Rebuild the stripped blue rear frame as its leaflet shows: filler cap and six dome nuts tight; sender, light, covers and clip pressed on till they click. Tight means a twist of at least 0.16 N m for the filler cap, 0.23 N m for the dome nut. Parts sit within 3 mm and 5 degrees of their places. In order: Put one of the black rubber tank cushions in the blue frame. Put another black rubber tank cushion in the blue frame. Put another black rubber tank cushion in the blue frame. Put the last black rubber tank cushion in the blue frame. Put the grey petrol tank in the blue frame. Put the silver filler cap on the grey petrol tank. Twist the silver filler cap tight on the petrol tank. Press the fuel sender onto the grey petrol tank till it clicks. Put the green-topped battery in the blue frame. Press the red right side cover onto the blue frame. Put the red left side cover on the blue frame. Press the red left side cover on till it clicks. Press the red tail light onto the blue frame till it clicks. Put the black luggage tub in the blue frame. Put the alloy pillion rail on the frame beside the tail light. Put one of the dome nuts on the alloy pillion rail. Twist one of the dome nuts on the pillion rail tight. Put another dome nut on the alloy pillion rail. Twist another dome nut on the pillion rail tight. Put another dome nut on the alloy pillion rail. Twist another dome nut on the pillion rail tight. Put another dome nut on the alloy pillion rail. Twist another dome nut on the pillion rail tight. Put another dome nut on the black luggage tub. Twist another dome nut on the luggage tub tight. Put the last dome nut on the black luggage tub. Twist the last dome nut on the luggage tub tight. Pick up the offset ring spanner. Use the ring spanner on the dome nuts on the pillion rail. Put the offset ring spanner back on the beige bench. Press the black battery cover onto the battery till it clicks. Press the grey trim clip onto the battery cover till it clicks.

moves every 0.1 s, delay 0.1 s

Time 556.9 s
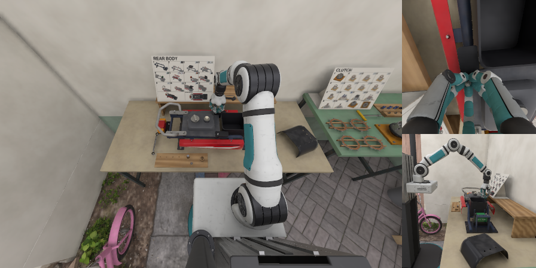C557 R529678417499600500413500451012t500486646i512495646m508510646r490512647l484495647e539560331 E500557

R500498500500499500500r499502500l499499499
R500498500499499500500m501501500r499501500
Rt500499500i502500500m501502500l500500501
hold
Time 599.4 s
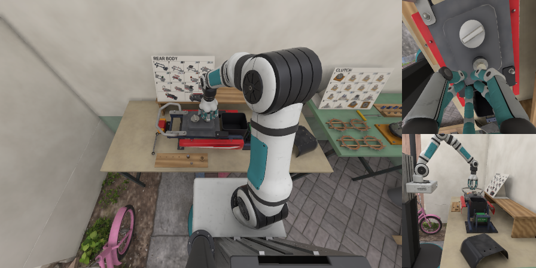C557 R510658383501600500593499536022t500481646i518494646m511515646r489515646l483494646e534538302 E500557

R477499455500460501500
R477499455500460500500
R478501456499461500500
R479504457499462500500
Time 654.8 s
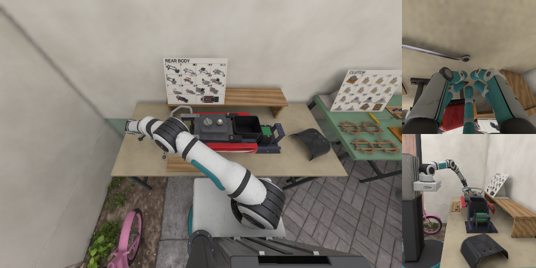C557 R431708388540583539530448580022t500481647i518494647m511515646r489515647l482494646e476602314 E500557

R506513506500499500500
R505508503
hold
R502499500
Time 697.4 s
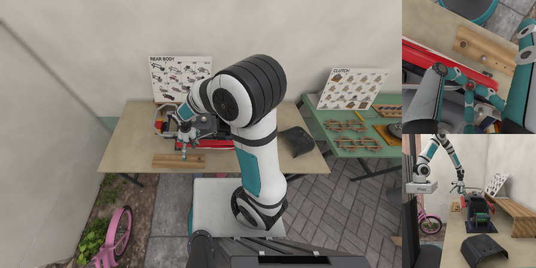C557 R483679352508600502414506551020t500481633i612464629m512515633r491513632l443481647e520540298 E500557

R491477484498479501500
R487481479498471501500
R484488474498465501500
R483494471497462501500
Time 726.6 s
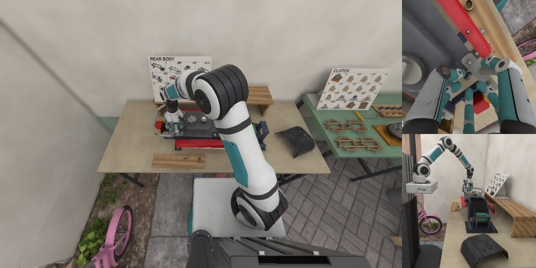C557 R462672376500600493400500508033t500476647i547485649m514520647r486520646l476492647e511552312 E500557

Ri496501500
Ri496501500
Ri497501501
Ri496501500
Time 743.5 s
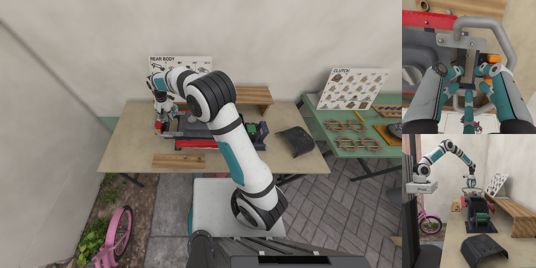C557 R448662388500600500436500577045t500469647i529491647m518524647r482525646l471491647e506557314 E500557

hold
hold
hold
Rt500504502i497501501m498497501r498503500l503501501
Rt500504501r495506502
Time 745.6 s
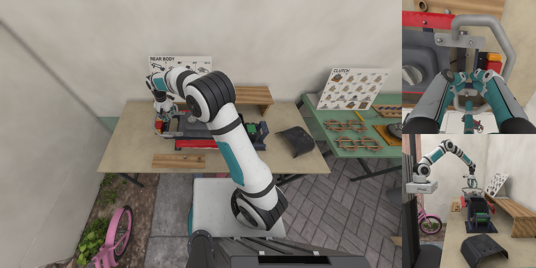C557 R448662388500600500436500577052t500484646i516495647m510514647r459555649l485495647e506557314 E500557

Rr495507499
Rr495507498
Rr495507498
Rr495507498
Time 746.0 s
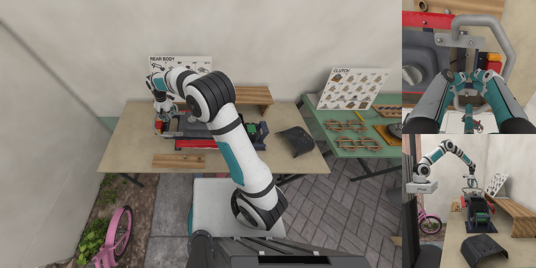C557 R448662388500600500436500577059t500484646i516495647m510514647r453564647l485495647e506557314 E500557

Rr495507498
Rr495507497
Rr495507497
Rr499501500
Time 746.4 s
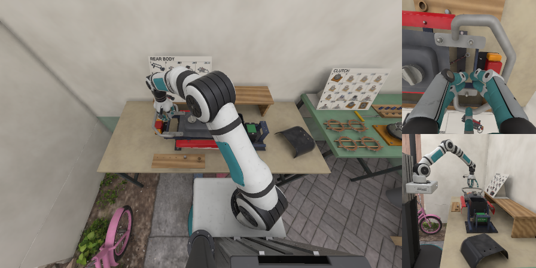C557 R448662388500600500436500577065t500484646i516495647m510514647r447572645l485495647e506557314 E500557

Rr495507497
Rr496507496
Rr496507496
Rr495506496
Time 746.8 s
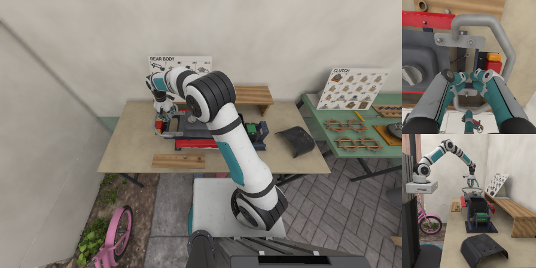C557 R448662388500600500436500577071t500484646i516495647m510514647r442580641l485495647e506557314 E500557

Rr495506496
Rr495506496
Rr496506495
Rr496506495
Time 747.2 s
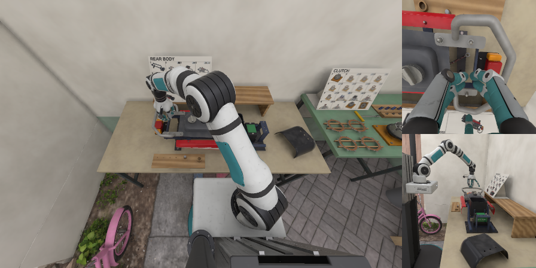C557 R448662388500600500436500577077t500484646i516495647m510514647r437587637l485495647e506557314 E500557

Rr497505496
Rr498503497
hold
hold
R501489498500498500500
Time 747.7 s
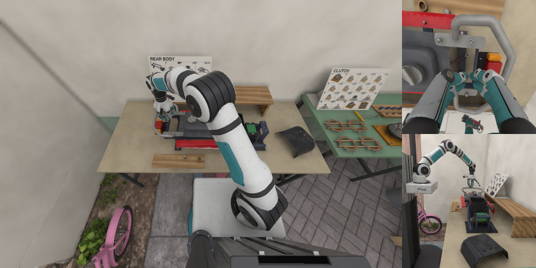C557 R448662388500600500436500577081t500484646i516495647m510514647r433592632l485495647e506557314 E500557

R500480496501497501500
R499478493502498502500
R497484491502499503500
R495491489501500503500
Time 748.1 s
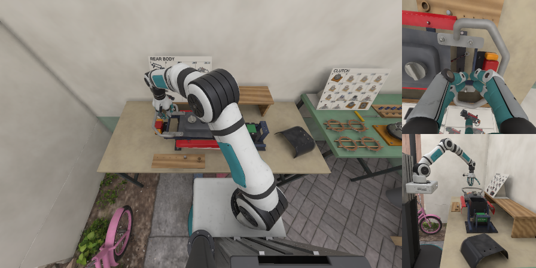C557 R447655386498600502434497575082t500484646i516495647m510514647r433592632l485495647e508553311 E500557

R494497487500500503500
R494500486500500502500
R494501485500500502500
R493501485500500503500
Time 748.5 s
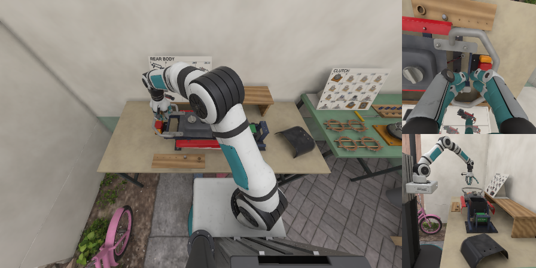C557 R444654381495600503434494575082t500484646i516495647m510514647r433592632l485495647e508550308 E500557

R493501485500500503500
R494501486501500503500
R494501486
R494502485501500502500
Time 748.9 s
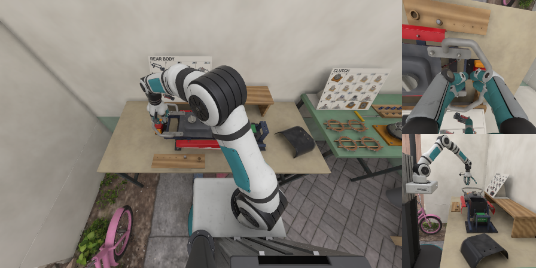C557 R441655376491600503435492575082t500484646i516495647m510513647r433592632l485495647e509549305 E500557

R493502485500501503500
R493501486500501503500
R494501486501500503500
R494501485501500503500
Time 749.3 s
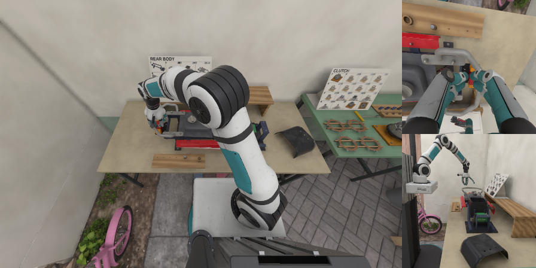C557 R438656371488599504436489576082t500484646i516495647m510513647r433592632l485495647e509547303 E500557

R494501485501501503500
R493501486501501503500
R493501485501501503500
R494501485500501503500
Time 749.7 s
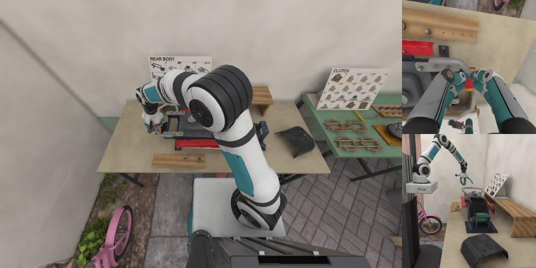C557 R434657364483598506437485576082t500484646i516495647m510513647r433592632l485495647e509545299 E500557

R494502485500501504500
R494501486501501504500
R494501485501501503500
R493501485501501503500
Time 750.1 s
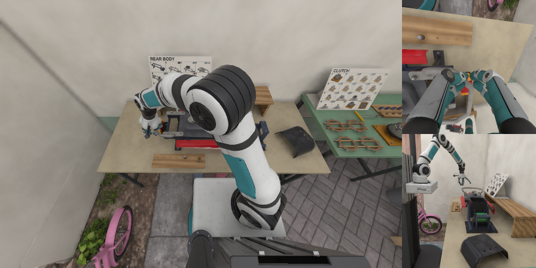C557 R431658359479598507439481577082t500484646i516495647m510513647r433592632l485495647e509544297 E500557

R493502486501501503500
R494501486501501504500
R494501485501501504500
R494501486501502504500
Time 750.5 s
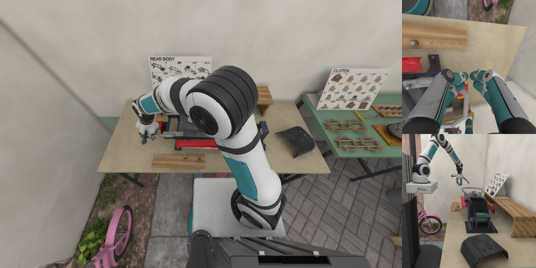C557 R427659353475596509441478578082t500484646i516495647m510513647r433592632l485495647e509542294 E500557

R493502485501502503500
R493502485501501503500
R494502486501501504500
R494501486501501504500
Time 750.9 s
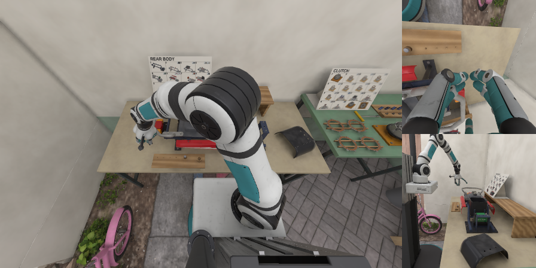C557 R424660348470595511444474579082t500484646i516495647m510513647r433592632l485495647e509541291 E500557

R494501486500502504500
R493501486500502504500
R494502485501501504500
R494502485501501504500
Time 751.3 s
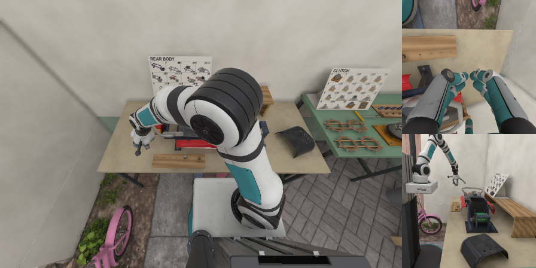C557 R420661342465593512448470580082t500484646i516495647m510513647r433592632l485495647e509540289 E500557

R494501486501502504500
R493501486501502504500
R493501486501501504500
R494502485500501504500
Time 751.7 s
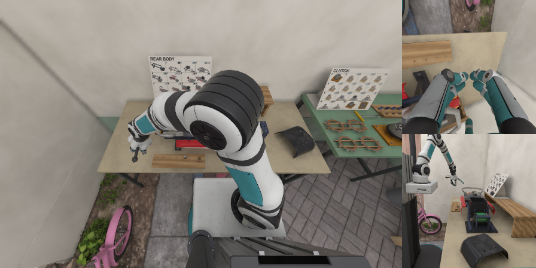C557 R417662336461591515451466580082t500484646i516495647m510513647r433592632l485495647e509540286 E500557

R494502486500502504500
R494502486501502504500
R494501486501501504500
R494501488501502504500
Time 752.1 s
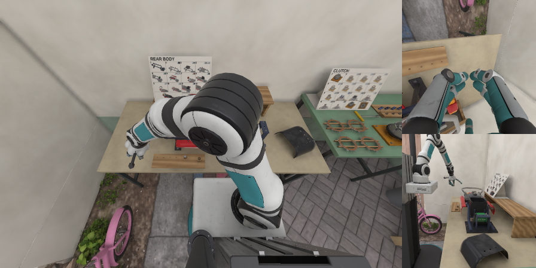C557 R414664330456588517455462581082t500484646i516495647m510513647r433592632l485495647e508539284 E500557

R496502490500502504500
R498504494500503504500
R500504497500504504500
R501504498500504504500
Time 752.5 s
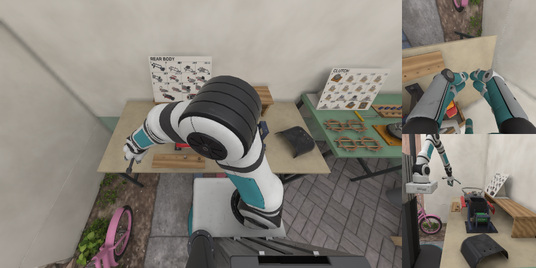C557 R411665327451585519461459583082t500484646i516495647m510513647r433592632l485495647e507540283 E500557

R502504499501504503500
R502505500501505503500
R502505501500505504500
R502505501500505504500
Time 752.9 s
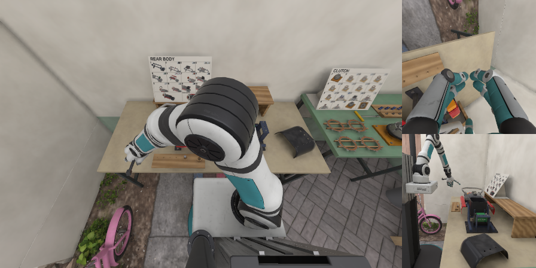C557 R411667326449583523468457584082t500484646i516495647m510513647r433592632l485495647e506540282 E500557

R502505501500504504500
R502505501500504504500
R502504501500504504500
R502504500500504504500
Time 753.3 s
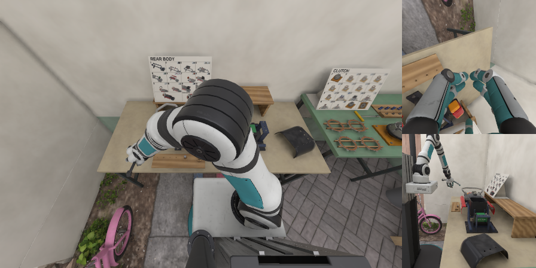C557 R411669327446580526476455586082t500484646i516495647m510513647r433592632l485495647e505541283 E500557

R502505500500504504500
R502505500500504504500
R502505500500504504500
R502505500500504504500
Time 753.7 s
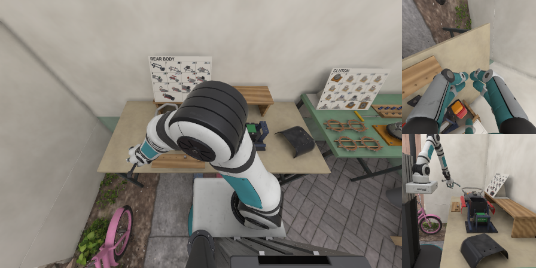C557 R412671327443577530484454587082t500484646i516495647m510513647r433592632l485495647e503542283 E500557

R502505500501504503500
R502504500501504503500
R502504500500504504500
R502504501500504504500
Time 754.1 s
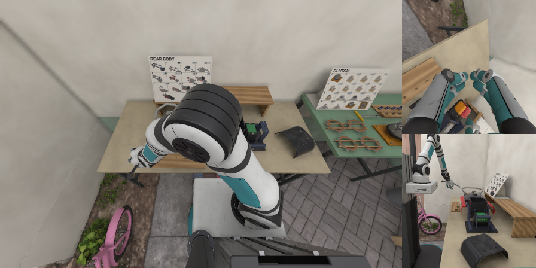C557 R412674327442574534491453588082t500484646i516495647m510513647r433592632l485495647e501543283 E500557

R502505501500504504500
R502505500500504504500
R502505500500504504500
R501504500501503504500
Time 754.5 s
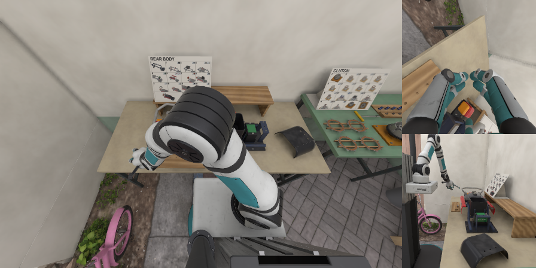C557 R412676328439570537499453588082t500484646i516495647m510513647r433592632l485495647e499545284 E500557

R501504500501503504500
R502504500501504503500
R502505501500504503500
R502505500500503504500
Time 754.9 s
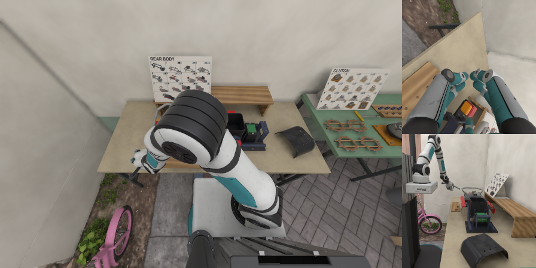C557 R413678328438567542507452588082t500484646i516495647m510513647r433592632l485495647e496547284 E500557

R502505500501503504500
R501504500501503503500
R501504500501503503500
R502505501501503504500
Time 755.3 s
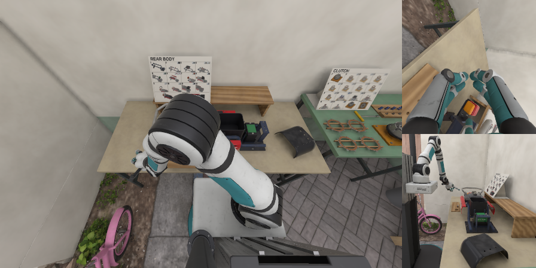C557 R413680329437563544513452587082t500484646i516495647m510513647r433592632l485495647e494549284 E500557

R502505500501503504500
R502505500500503503500
R501504500500503503500
R501502500
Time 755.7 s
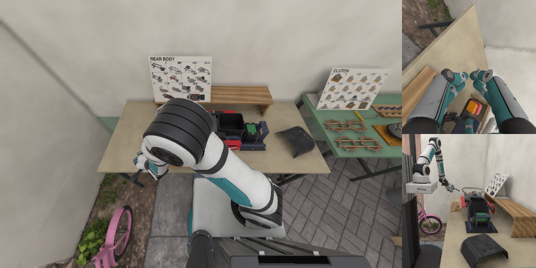C557 R413683329436560548520452586082t500484646i516495647m510513647r433592632l485495647e490552285 E500557

R501500500501501501500
hold
hold
R501501500500501501500
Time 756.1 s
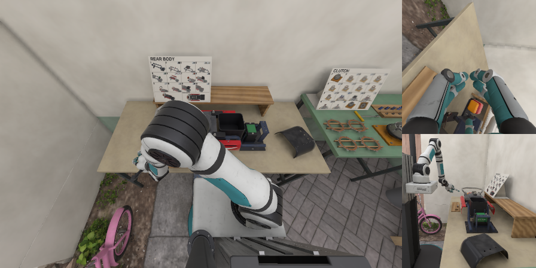C557 R413683329436558550522452585082t500484646i516495647m510513647r433592632l485495647e490552285 E500557

R501504500500502503500
R501505500501503503500
R502504500501503503500
R502505500501502503500
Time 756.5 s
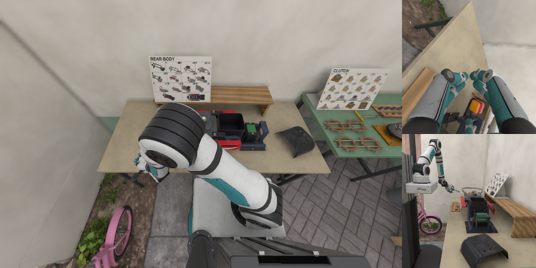C557 R413685329435556551525452584082t500484646i516495647m510513647r433592632l485495647e488554285 E500557

R502505500501502504500
R501505501502503503500
R502505501501503503500
R501504500501502503500
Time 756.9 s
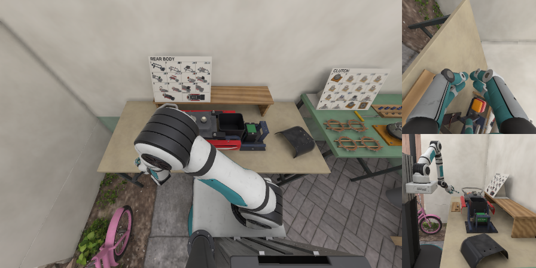C557 R413687330435552555531452582082t500484646i516495647m510513647r433592632l485495647e484557285 E500557

R502504500501502503500
R501504500502502503500
R501505500502502503500
R501505500501502503500
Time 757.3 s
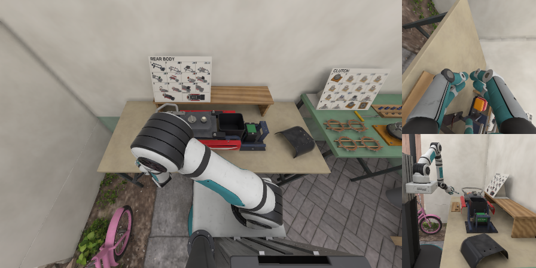C557 R414689330435549558535452580082t500484646i516495647m510513647r433592632l485495647e481561285 E500557

R502504500501502503500
R502504500502502503500
R502505501502502503500
R503509505501503502500
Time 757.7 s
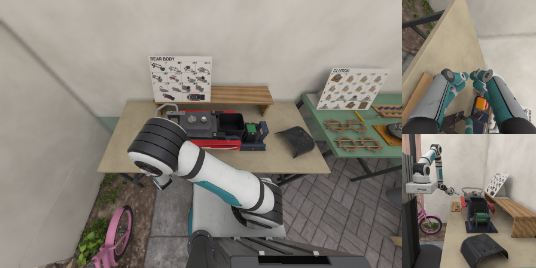C557 R414692330434545561540452578082t500484646i516495647m510513647r433592632l485495647e478564285 E500557

R505513511501504502500
R508518519501506502500
R510521525502507501500
R509521527502507502500
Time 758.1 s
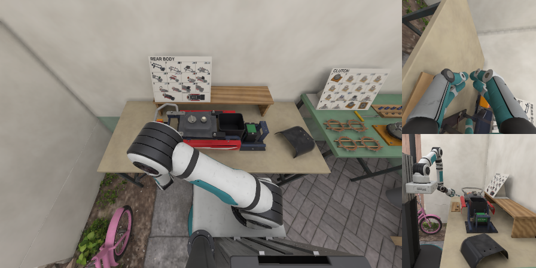C557 R416697335437542565546452575082t500484646i516495647m510513647r433592632l485495647e475571288 E500557

R509519527502507502500
R507514525502507503500
R506510522502506503500
R504508520503505504500
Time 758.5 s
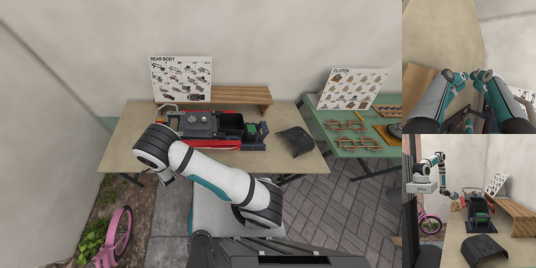C557 R419706347443538573554451568082t500484646i516495647m510513647r433592632l485495647e472581294 E500557

R504507520503505504500
R504507521503506503500
R504507520502505503500
R504507520502503502500
